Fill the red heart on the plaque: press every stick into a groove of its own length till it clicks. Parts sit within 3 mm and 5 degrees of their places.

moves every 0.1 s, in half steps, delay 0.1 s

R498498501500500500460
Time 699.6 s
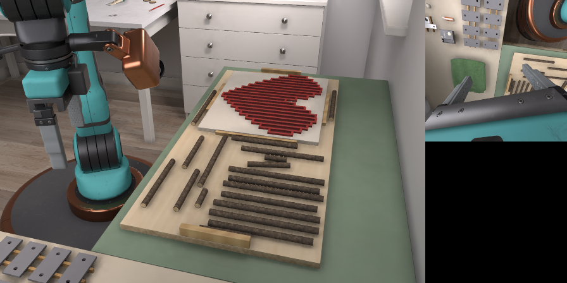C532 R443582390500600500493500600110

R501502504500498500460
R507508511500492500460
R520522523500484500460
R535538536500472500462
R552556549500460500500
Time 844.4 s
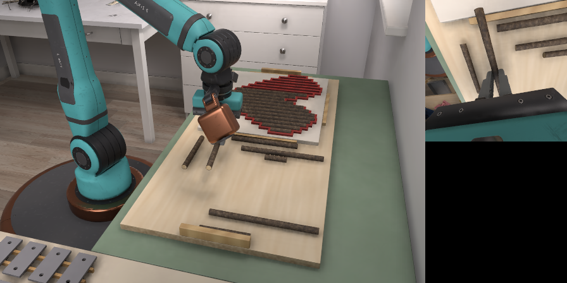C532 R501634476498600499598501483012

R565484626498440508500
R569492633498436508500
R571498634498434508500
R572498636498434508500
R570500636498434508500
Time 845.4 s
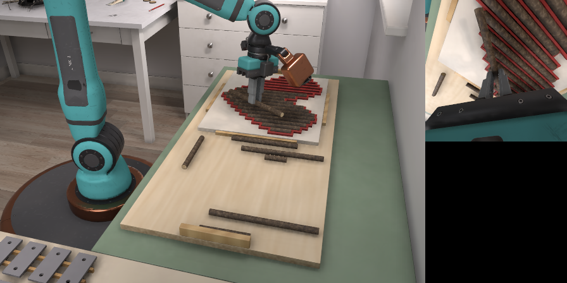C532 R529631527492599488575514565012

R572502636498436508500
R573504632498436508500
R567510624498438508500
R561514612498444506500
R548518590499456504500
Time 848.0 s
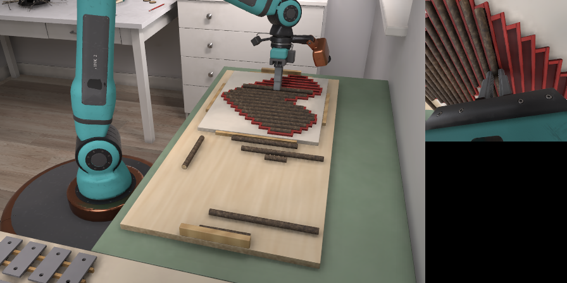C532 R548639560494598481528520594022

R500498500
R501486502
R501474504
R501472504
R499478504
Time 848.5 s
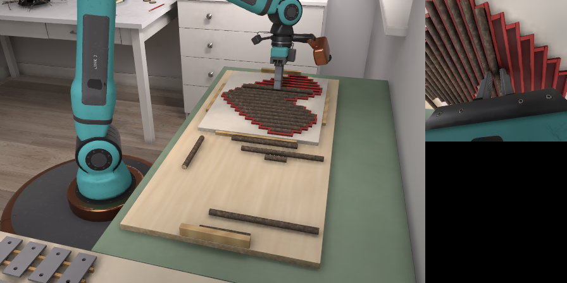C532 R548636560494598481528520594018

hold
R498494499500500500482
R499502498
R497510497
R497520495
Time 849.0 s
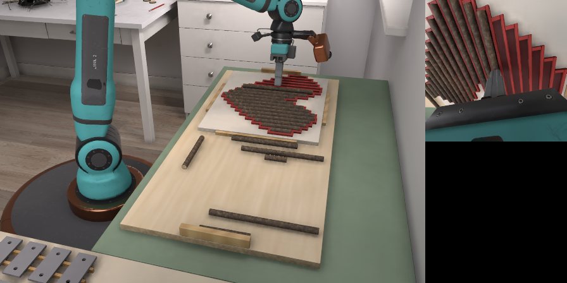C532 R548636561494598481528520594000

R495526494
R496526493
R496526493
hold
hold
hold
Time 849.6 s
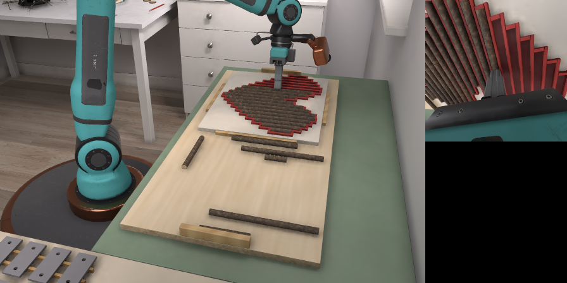C532 R548638560495598481528520594000

R497514495
R498506493
R497494491
R496480486500500500522
R493468469
R488460448501500498500
R482466420502500499500
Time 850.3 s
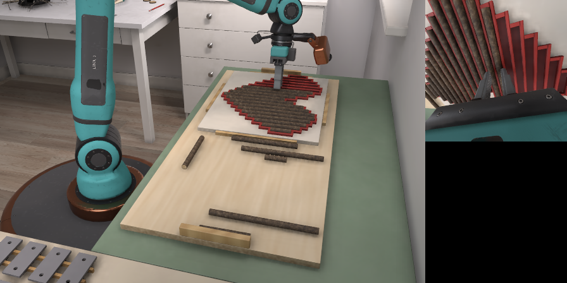C532 R547636558494598481528520594022

R480476394504500499500
R476488370505500497500
R474494355505500497500
R472496348505500497500
R471498345505500497500
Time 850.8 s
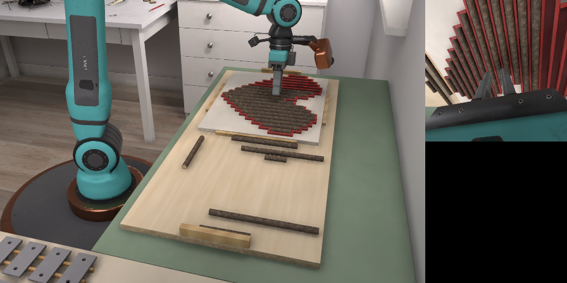C532 R543632533496599485528516595022

R472498343
R470496343504500499500
R472498343504500499500
R472498343504500499500
R472498343505500497500
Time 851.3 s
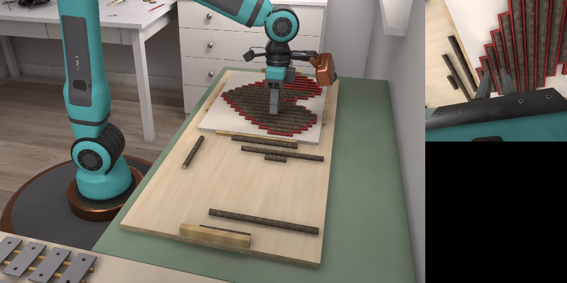C532 R538632504496599489528512595022

R471498345
R471498345505500497500
R472498343
R472498343504500499500
R472498343502500499500
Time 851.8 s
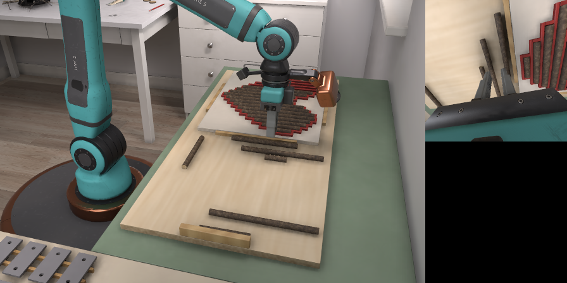C532 R532632474498600493528508596022

R472498343504500499500
R472498343504500499500
R472498343505500497500
R471498345
R471500345503500497500
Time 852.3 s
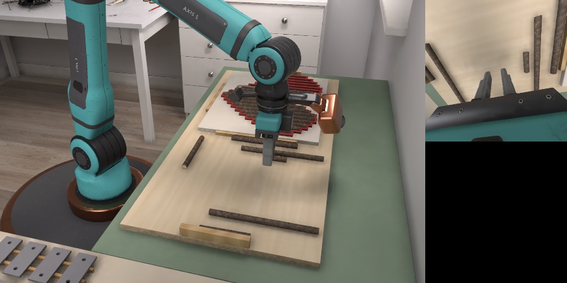C532 R527632444499600497529503596022

R472502348502500499500
R474508357504500499500
R476514370
R481518396502500499500
R485520425
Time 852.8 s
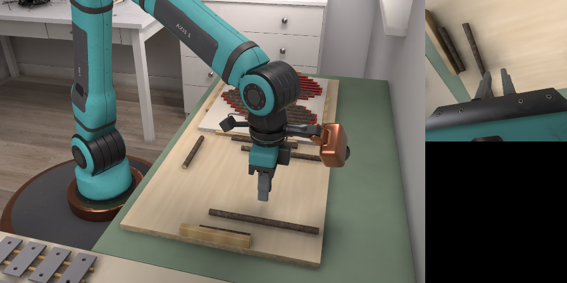C532 R522634417500600500529500596022

R490518455
R494516477500500500500
hold
hold
R498500501
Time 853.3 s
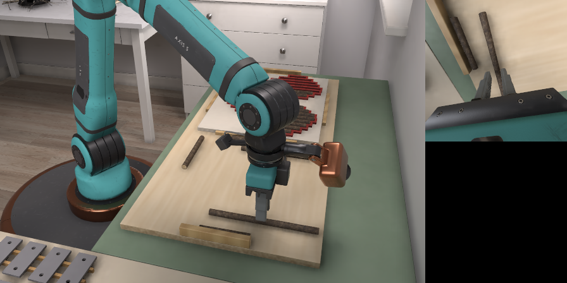C532 R521638411500600500529500596022

hold
hold
hold
R499498502
R499498504
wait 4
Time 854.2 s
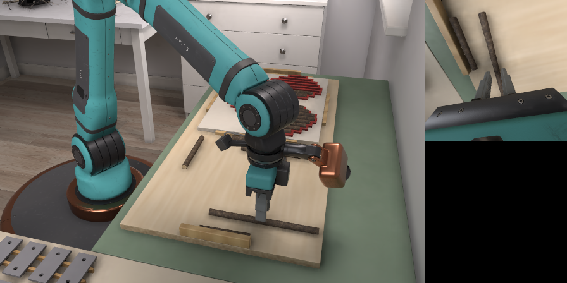C532 R521638412500600500529500596022

R499506504
R498514506500498500500
R498522506
R499524504
R499520504
R499512502
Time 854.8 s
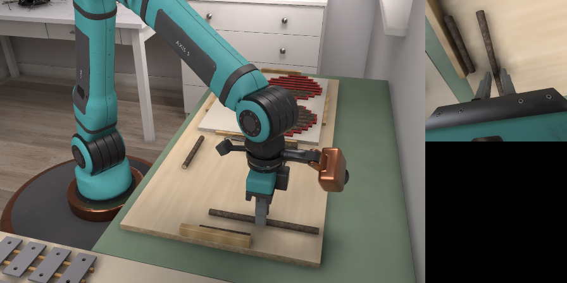C532 R521641412500600500528500596022

R499506502
hold
hold
R498498501500500500478
hold
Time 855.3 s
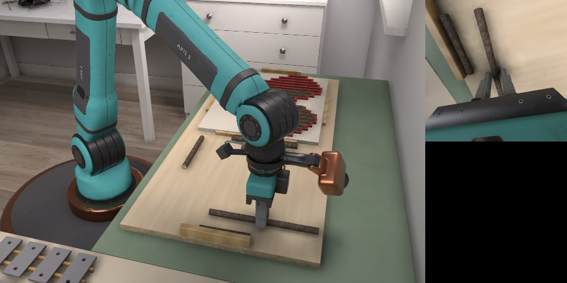C532 R521643412500600500528500596014

hold
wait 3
R498488501
R499478504
R500460513
R503448526498500499500
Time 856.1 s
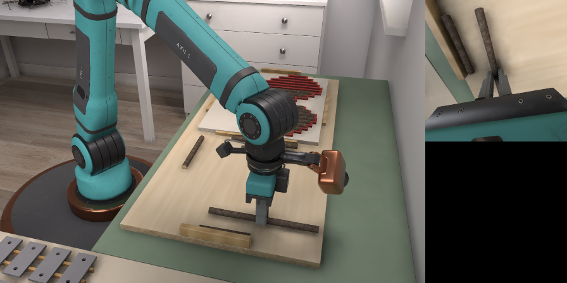C532 R521641413500600500528500596012

R508442550
R513442575496500501500
R520454606
R526470629496500501500
R528484644496500501500
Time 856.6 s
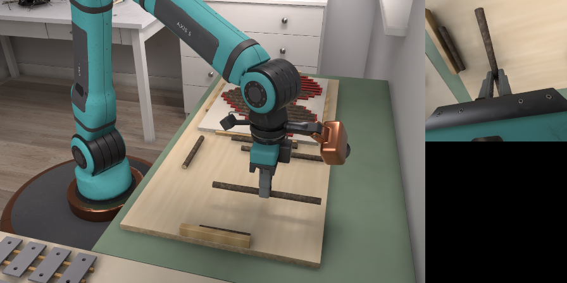C532 R525632427499600498528502596012

R528492650496500501500
R529494655496500501500
R529496655496500501500
R529498655496500501500
R529498655496500501500
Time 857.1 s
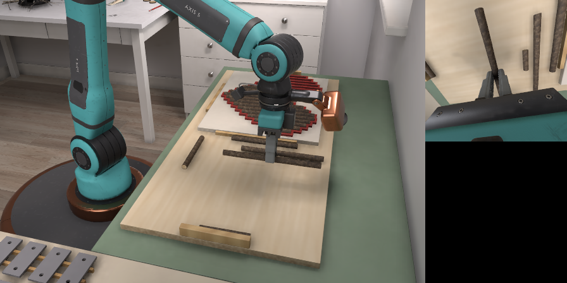C532 R531631456498600494528506596012

R529498655496500501500
R529498655496500501500
R529496655496500501500
R531498655496502501500
R531498655496500501500
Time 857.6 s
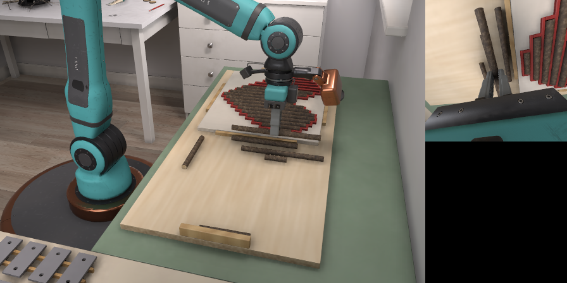C532 R537631485497599490528510596012

R531498655496500501500
R529496655496500501500
R529496655
R529496655498500501500
R531498655498500501500
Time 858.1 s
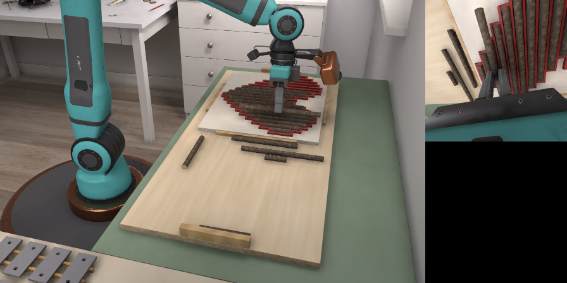C532 R543631514496599487528514595012

R531498655496500501500
R531498655495500503500
R531500655495500503500
R531502653
R528508644496500501500
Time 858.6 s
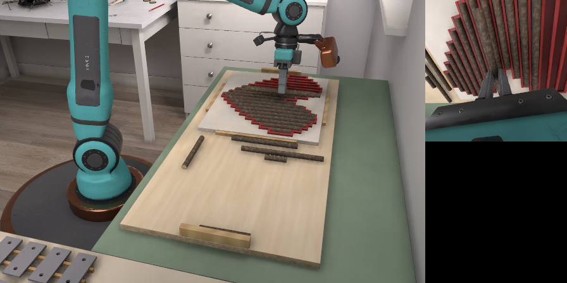C532 R549631544495598483527518594012

R526514629
R520518602
R515520575499502502500
R509518547
R503514524
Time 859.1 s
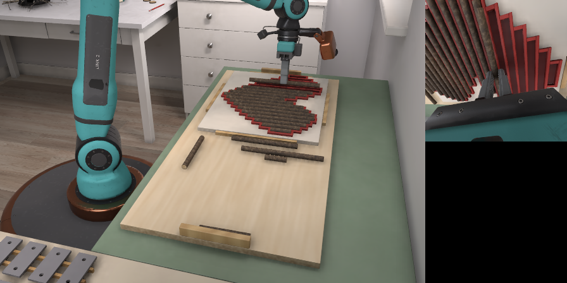C532 R553634563494598481528520594012

R502510509500500500500
R499506502
hold
hold
hold
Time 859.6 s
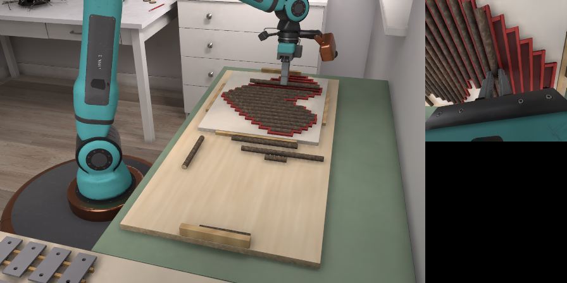C532 R553636564494598481528520594012

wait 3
R497498497
hold
hold
R499498498
hold
hold
R499504498
R499510498
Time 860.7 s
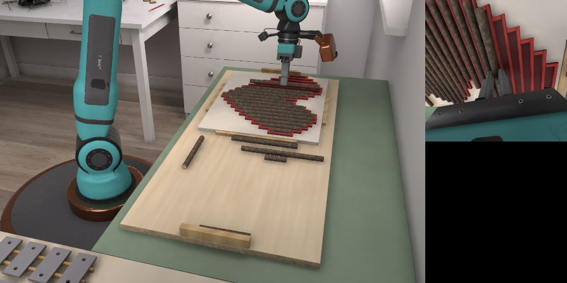C532 R553636564494598481528520594012

R498514499
R498512499
R498508499
R498502499500500500510
R499500498500500500506
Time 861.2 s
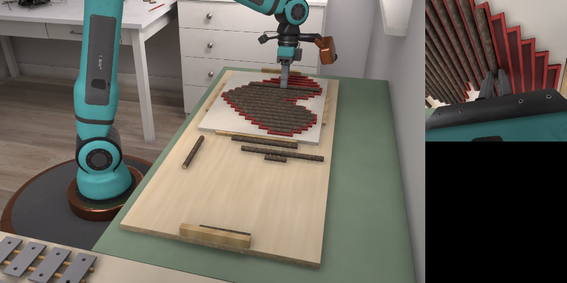C532 R553639564494598481528520594018

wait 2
R500498500
R499486502
R501474504
R499470504
R499476504
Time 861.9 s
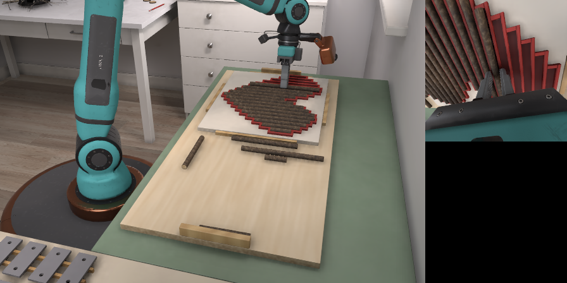C532 R554638564494598481528520594018

hold
R500496500500500500482
R499504498
R497512497
R497520495
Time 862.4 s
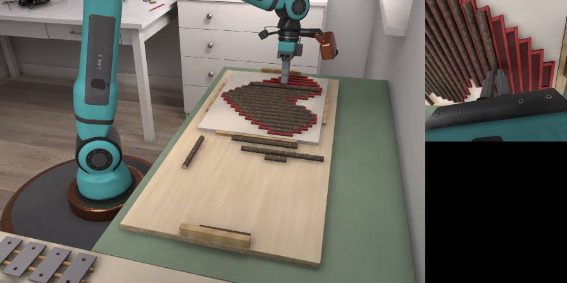C532 R554635564494598481528520594000

R495526494
R498526493
R498524493
R498520493
hold
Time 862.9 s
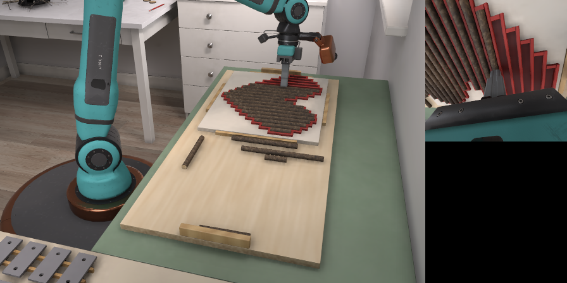C532 R553638564494598481528520594000

hold
R497514495
R498506493
R497492491
R496480486500500500522
R496468472501500498500
R495460455502500499500
R493464427505500497500
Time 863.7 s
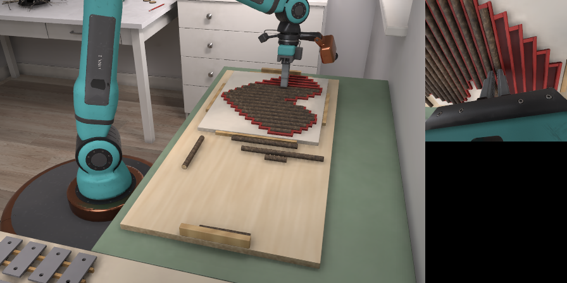C532 R553636562494598481528520594022

R492476400505500497500
R490486378507500498500
R490492366507500498500
R487498361507500498500
R488498359507500496500
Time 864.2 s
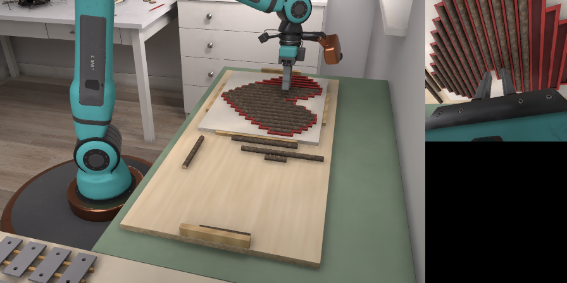C532 R552632542495599486528515595022

R488498357507500496500
R488496357507500496500
R488498357507500498500
R488498357507500498500
R488498357507500498500
